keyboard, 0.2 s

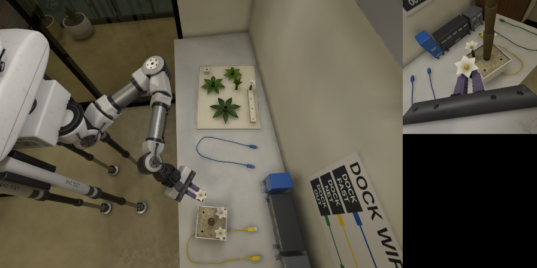R -42 737 103, 68 63 -36, -47 0 -88, 11. Base. Camera 906, -5 90 43, 100 5 0

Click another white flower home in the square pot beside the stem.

> a15 r1 s46 e5 x11
